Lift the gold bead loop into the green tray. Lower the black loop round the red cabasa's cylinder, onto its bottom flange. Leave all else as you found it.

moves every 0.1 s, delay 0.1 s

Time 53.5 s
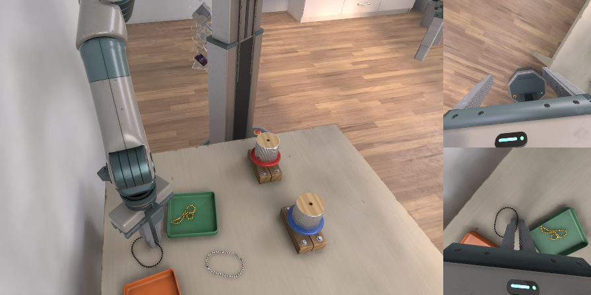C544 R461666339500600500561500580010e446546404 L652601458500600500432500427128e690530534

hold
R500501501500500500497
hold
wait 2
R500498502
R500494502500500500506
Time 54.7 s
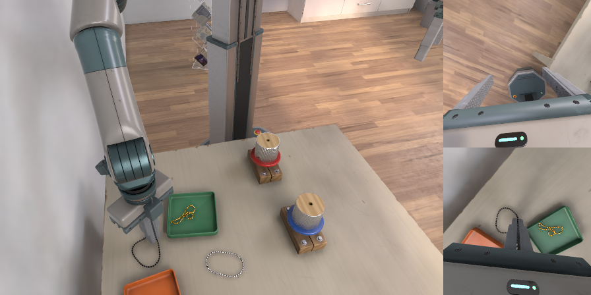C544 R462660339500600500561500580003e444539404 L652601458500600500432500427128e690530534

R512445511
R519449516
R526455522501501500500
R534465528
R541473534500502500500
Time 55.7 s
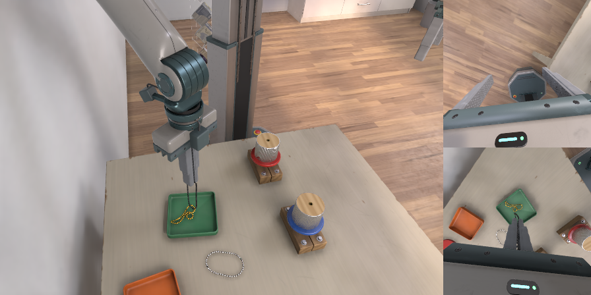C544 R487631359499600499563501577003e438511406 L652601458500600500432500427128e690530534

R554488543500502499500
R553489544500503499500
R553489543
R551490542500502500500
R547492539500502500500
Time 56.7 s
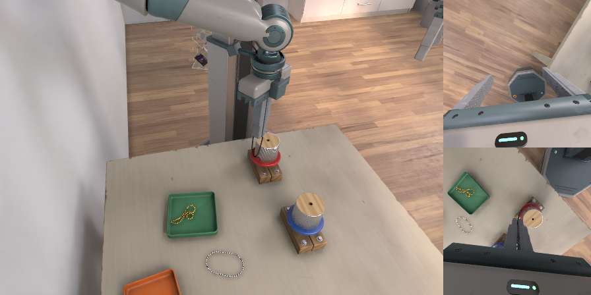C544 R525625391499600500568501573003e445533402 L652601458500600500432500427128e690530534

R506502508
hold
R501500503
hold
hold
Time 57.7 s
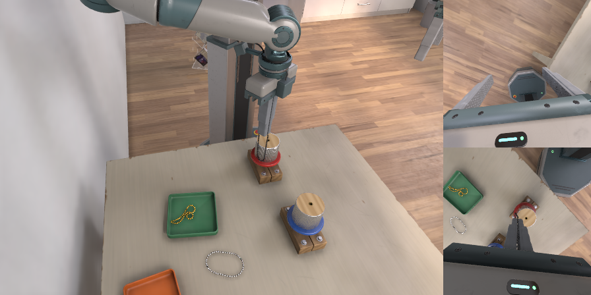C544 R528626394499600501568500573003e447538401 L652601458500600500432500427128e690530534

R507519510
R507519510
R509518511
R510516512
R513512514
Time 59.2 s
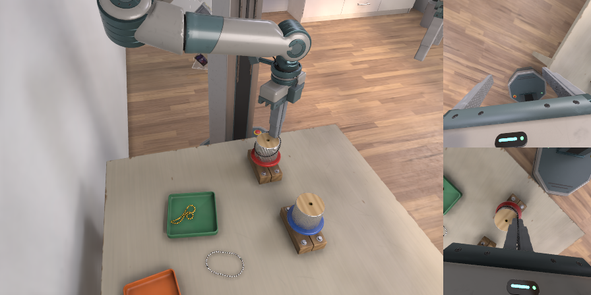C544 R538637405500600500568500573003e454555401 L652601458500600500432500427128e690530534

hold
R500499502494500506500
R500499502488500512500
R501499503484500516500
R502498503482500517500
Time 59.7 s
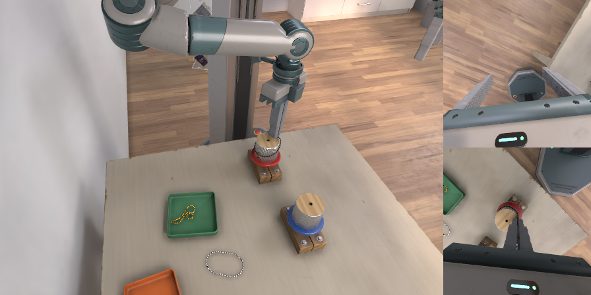C544 R538638405495600495568507573003e457559401 L652601458500600500432500427128e690530534

R502499503482500518500e552536494
R502499503482500517500e555525490
R502498502484500515500e554510485
R503498503486500513500e552494478
R502499503488500511500e554479473
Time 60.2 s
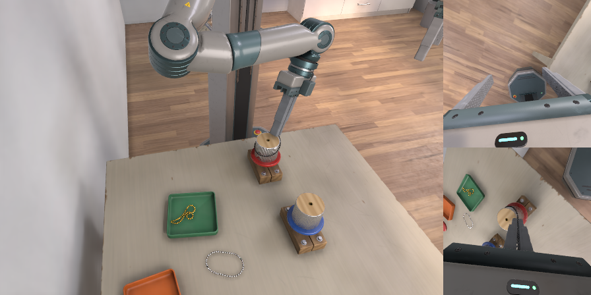C544 R539638406471590469562543566003e481571397 L652601458500600500432500427128e690530534

R501500503489500511500e559470471
R500500502489500511500e565468474
R500500503489500512500e571470479
R500500503487501514500e581473485
R500501503485501516500e591477494
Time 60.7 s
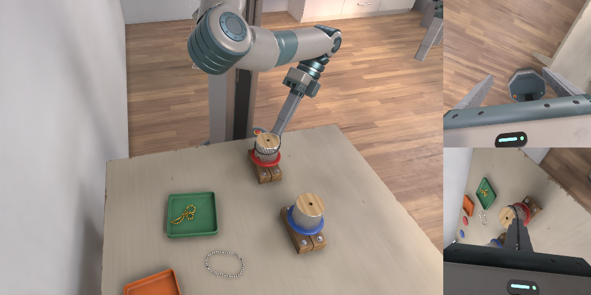C544 R539638406458578453553563557003e509559387 L652601458500600500432500427128e690530534

R500501502483501517500e594483503
R501502502483500517500e591490513
R500504502483500517500e584499521
R500506502483500517500e576506527
R499510502487501513500e557509525
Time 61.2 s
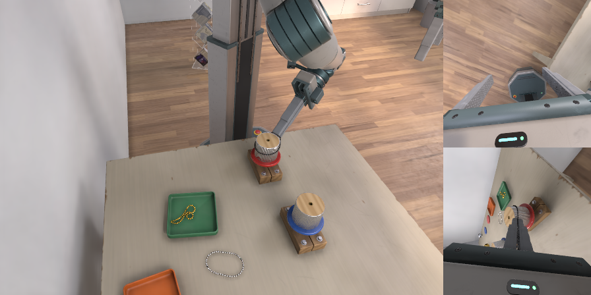C544 R540639406443554438537584540003e539555390 L652601458500600500432500427128e690530534

R500512502e537507519
R499515502
R498516501
R498514500
R499511500
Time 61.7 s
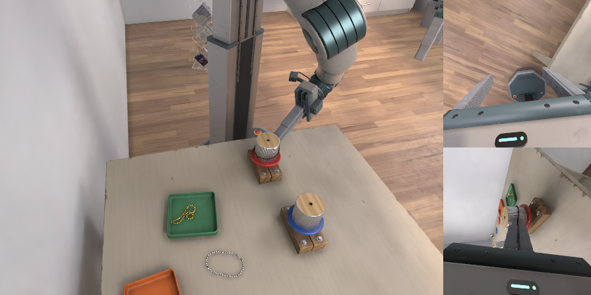C544 R540645406437540433527592529003e554559398 L652601458500600500432500427128e690530534

R499508500
R498504500
hold
hold
R498500500500500500510
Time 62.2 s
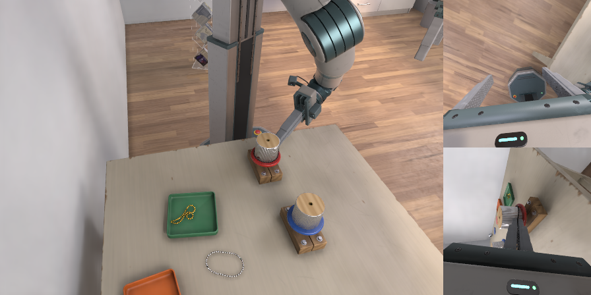C544 R540648406437540433527592530003e554560399 L652601458500600500432500427128e690530534

R499500501500500500507
hold
hold
hold
R499498501
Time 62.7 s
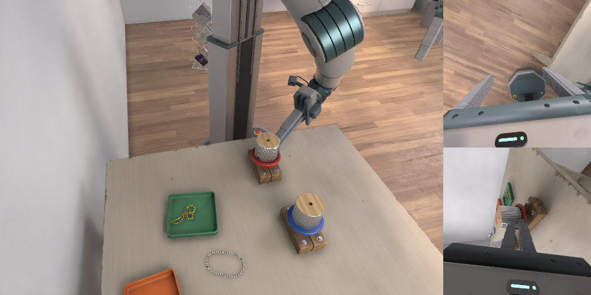C544 R540648407437540433527592530009e555561399 L652601458500600500432500427128e690530534

R500497503500500499507
R503495505501500498500
R506491508504500496514
R511485513508500493500
R514478516511500490520
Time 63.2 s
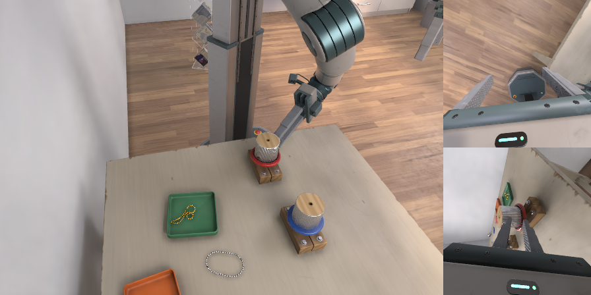C544 R541647408438543434529590531030e555560398 L652601458500600500432500427128e690530534

R516471518514500487500
R516466517515500485520
R514464515517501484500
R510466512516501485510e468455477
R506473509513501487500
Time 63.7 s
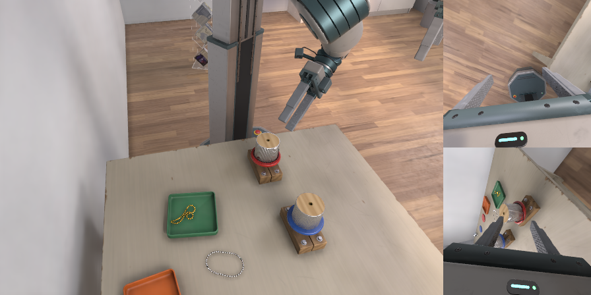C544 R547635415449565444544576548070e548545390 L652601458500600500432500427128e690530534

R504481506509500491500
R502489504505500495500
R501495502
hold
hold
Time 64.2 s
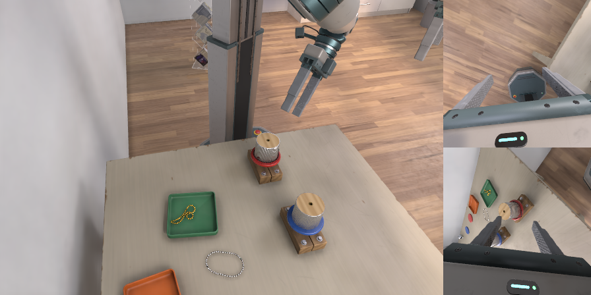C544 R549628417458578455553562557080e539534385 L652601458500600500432500427128e690530534

R499499501500500500500
R499499501
hold
hold
hold
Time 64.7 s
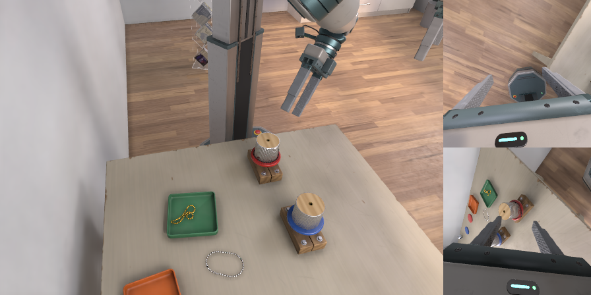C544 R549628417458578455553562557080e538534384 L652601458500600500432500427128e690530534

hold
hold
hold
hold
hold
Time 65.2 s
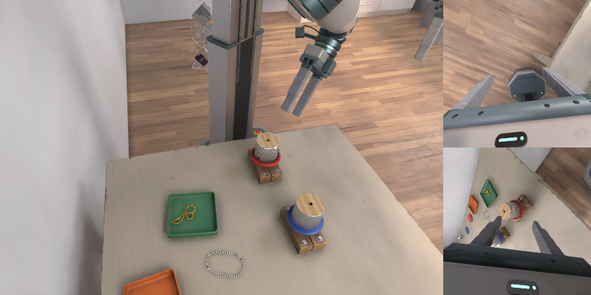C544 R549628417458578455553562557080e538534384 L652601458500600500432500427128e690530534

done
